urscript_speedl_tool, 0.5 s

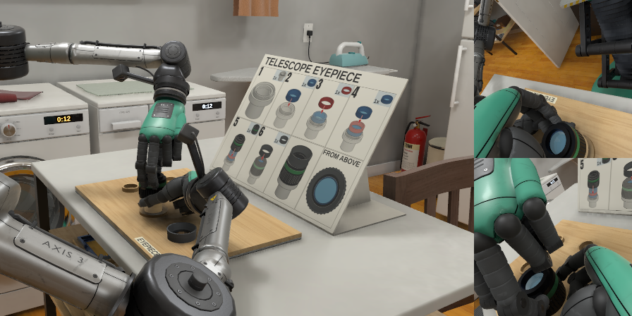R -140 356 921, -83 44 35, 39 0 92, 25, tips 15 20 124, 15 76 125, 7 45 63, -10 43 56, -22 42 51. L -140 317 922, -2 100 0, 11 0 99, 41, tips 16 -18 124, 24 -74 126, 5 -73 125, -10 -43 55, -22 -42 50. Camera 398, 1 29 96, 100 -3 0

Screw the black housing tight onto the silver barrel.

speedl(in_tool([0.000, 0.001, 0.000, -0.01, 0.00, 0.00]), a=5) # right
rq_move(230) # right
set_thumb([0.000, 0.000, 0.000]) # right
set_index([0.000, 0.000, 0.000]) # right
set_middle([0.000, 0.000, 0.000]) # right
set_ring([0.000, 0.000, 0.000]) # right
set_little([0.000, 0.000, 0.000]) # right
speedl(in_tool([0.001, -0.001, 0.002, -0.02, -0.01, 0.36]), a=5) # left
rq_move(186) # left
set_thumb([-0.002, 0.000, -0.002]) # left
set_index([0.000, 0.000, 0.000]) # left
set_middle([0.001, -0.003, 0.001]) # left
set_ring([0.000, 0.000, 0.000]) # left
set_little([0.000, 0.000, 0.000]) # left
